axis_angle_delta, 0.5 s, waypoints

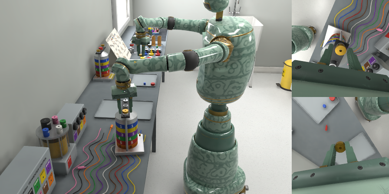R 524 -135 291, 0 1 -100, -90 44 1, 25. L 502 564 255, -3 1 -100, 95 31 -3, 38. Base. Camera 257 1730 920, 11 -89 -45, -99 -12 -1

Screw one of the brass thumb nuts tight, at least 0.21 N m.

right position: 0.0 0.1 0.1; rotation: -0.25 0.20 0.95 0.1; gripper: 0.0
left position: 0.0 0.1 0.0; rotation: 0.03 -0.02 1.00 22.9; gripper: 1.2
base: 0.0 0.0 0.0
